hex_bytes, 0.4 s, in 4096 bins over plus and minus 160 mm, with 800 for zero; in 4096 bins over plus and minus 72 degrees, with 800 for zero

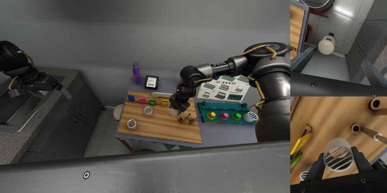R 201 586 301, -1 100 0, 68 0 -74, 57. L -421 375 261, 0 100 0, -100 0 -3, 110. Base. Camera 712, 0 82 57, 100 0 0

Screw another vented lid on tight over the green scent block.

BBBABF77C7FD80255C907800800800800800800000800800800
